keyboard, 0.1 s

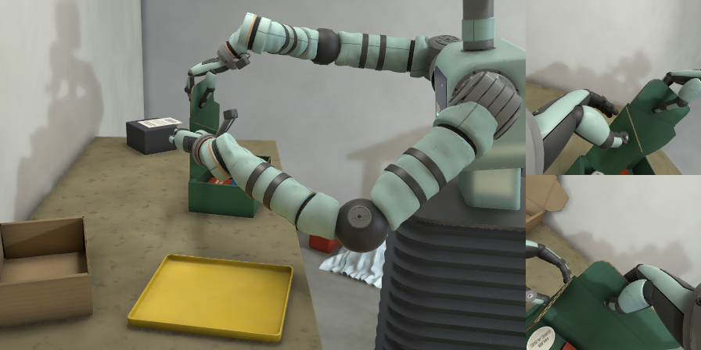R -135 300 1309, -14 99 3, -97 -15 17, 0, tips 12 35 104, 17 44 105, 3 45 104. L -132 353 1235, 13 13 98, 99 0 -13, 36, tips 12 -19 104, 18 -64 105, 4 -70 105. Base. Camera 537, 1 34 94, 100 -4 0

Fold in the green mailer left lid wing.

L> d1 f1 w7 x5 index 0 2 0 middle 0 2 0
